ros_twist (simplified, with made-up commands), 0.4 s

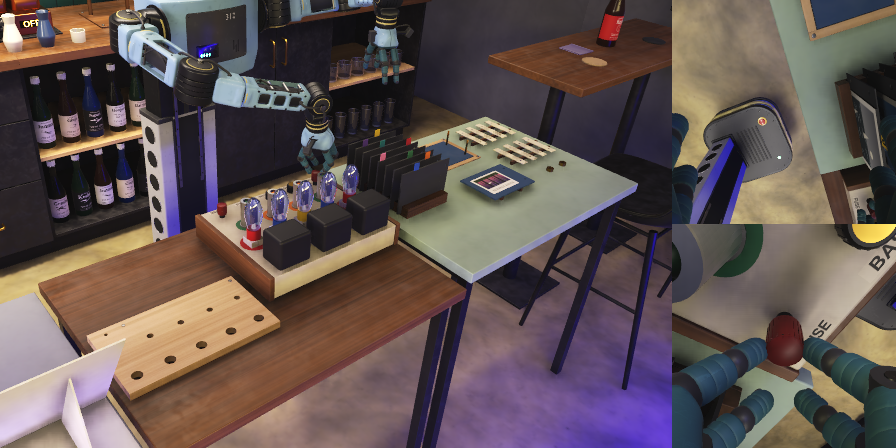R 444 91 118, -11 20 -98, -88 -47 0, 19, tips 19 -17 132, 19 18 132, -19 14 131, -19 -15 131. L 372 400 305, 0 0 -100, 93 -37 0, 112, tips 19 66 131, 19 -66 131, -19 -66 131, -19 66 131. Base. Camera 1570 -1032 952, -57 62 -54, 70 71 7

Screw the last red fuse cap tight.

right_twist: {linear: {x: 0.002, y: 0.001, z: -0.006}, angular: {x: 0.00, y: 0.00, z: -0.16}}
right_gripper: {position: 0.000}
right_thumb: {thumb_x: 0.000, thumb_y: 0.064, thumb_z: -0.050}
right_index: {index_x: 0.000, index_y: -0.098, index_z: -0.092}
right_middle: {middle_x: 0.000, middle_y: -0.095, middle_z: -0.082}
right_ring: {ring_x: 0.000, ring_y: 0.095, ring_z: -0.081}
left_twist: {linear: {x: 0.000, y: 0.000, z: 0.000}, angular: {x: 0.00, y: 0.00, z: 0.00}}
left_gripper: {position: 0.112}
left_thumb: {thumb_x: 0.000, thumb_y: 0.000, thumb_z: 0.000}
left_index: {index_x: 0.000, index_y: 0.000, index_z: 0.000}
left_middle: {middle_x: 0.000, middle_y: 0.000, middle_z: 0.000}
left_ring: {ring_x: 0.000, ring_y: 0.000, ring_z: 0.000}
cmd_vel: {linear: {x: 0.000, y: 0.000}, angular: {z: 0.000}}
